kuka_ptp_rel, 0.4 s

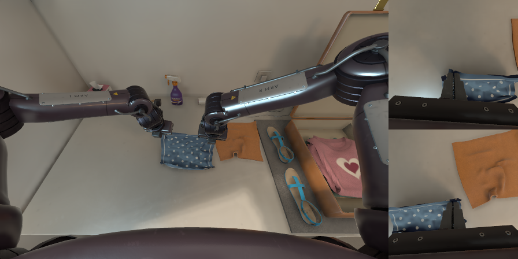R joints 107 17 -126 103 -57 -13 2, 518 -77 170, 37 -5 -93, -14 -99 0, 1. L joints 95 38 -112 101 -57 -18 142, 549 142 168, 37 -6 -93, -15 -99 0, 2. Torso joints 801. Base. Head 0 52. Camera 132 1 725, 62 0 -79, 0 -100 0

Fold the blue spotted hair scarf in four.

R: PTP_REL {A1 -3.47, A2 -0.69, A3 -0.76, A4 -5.26, A5 2.29, A6 -1.96, A7 -3.55}
R: GRIP(0.0)
L: PTP_REL {A1 -2.81, A2 -2.32, A3 -0.58, A4 -5.33, A5 4.21, A6 -1.19, A7 -3.12}
L: GRIP(0.0)
SET_torso({t1 -0.9})
